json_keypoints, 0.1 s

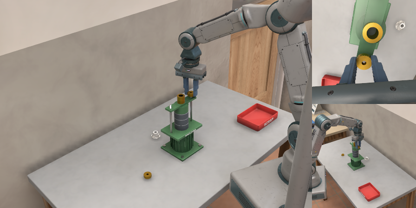R 487 220 1028, 0 0 -100, 76 65 0, 27. Camera -646 734 1719, 82 -26 -51, -34 -94 -6
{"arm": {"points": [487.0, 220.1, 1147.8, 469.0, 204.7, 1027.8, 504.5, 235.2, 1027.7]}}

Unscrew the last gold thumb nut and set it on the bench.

{"arm": {"points": [487.2, 219.3, 1150.2, 483.5, 210.6, 1030.1, 490.1, 229.5, 1030.2]}}
